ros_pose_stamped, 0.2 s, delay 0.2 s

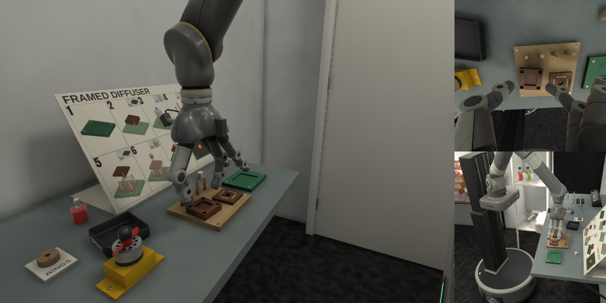R 550 -64 71, 0 0 -100, 12 -99 0, 62, tips 0 -44 176, 30 123 159, 0 41 178, -30 123 159. Camera 179 242 306, 66 -68 -31, -73 -69 -2
pose: {position: {x: 0.5498, y: -0.0637, z: 0.0715}, orientation: {x: -0.998, y: -0.058, z: 0.000, w: 0.001}}
gripper: {position: 0.0619}
thumb: {thumb_x: 0.0000, thumb_y: -0.0440, thumb_z: 0.1758}
index: {index_x: 0.0303, index_y: 0.1227, index_z: 0.1588}
middle: {middle_x: 0.0000, middle_y: 0.0412, middle_z: 0.1782}
ring: {ring_x: -0.0303, ring_y: 0.1227, ring_z: 0.1588}

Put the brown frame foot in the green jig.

pose: {position: {x: 0.5502, y: -0.0641, z: 0.0398}, orientation: {x: -0.998, y: -0.058, z: 0.001, w: -0.002}}
gripper: {position: 0.0623}
thumb: {thumb_x: 0.0000, thumb_y: -0.0443, thumb_z: 0.1761}
index: {index_x: 0.0303, index_y: 0.1252, index_z: 0.1564}
middle: {middle_x: 0.0000, middle_y: 0.0420, middle_z: 0.1777}
ring: {ring_x: -0.0303, ring_y: 0.1252, ring_z: 0.1564}
